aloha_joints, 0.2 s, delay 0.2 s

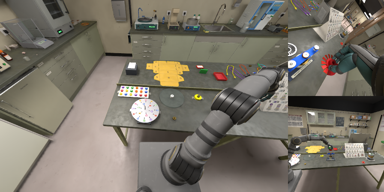R joints 36 30 -24 72 -15 48 43, 356 -483 253, 0 -5 -100, 0 -100 5, 18, tips 13 23 104, 18 54 106, 3 53 105. Torso joints 570. Base. Head 0 50. Camera 16 158 688, 64 0 -77, 0 -100 0
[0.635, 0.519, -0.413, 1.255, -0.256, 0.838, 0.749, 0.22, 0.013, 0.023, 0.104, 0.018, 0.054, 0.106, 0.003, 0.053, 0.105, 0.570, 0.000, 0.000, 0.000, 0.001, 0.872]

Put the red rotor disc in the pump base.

[0.635, 0.519, -0.413, 1.254, -0.256, 0.838, 0.749, 0.03, 0.014, 0.027, 0.103, 0.018, 0.050, 0.105, 0.003, 0.052, 0.105, 0.570, 0.001, -0.123, -0.016, 0.002, 0.872]
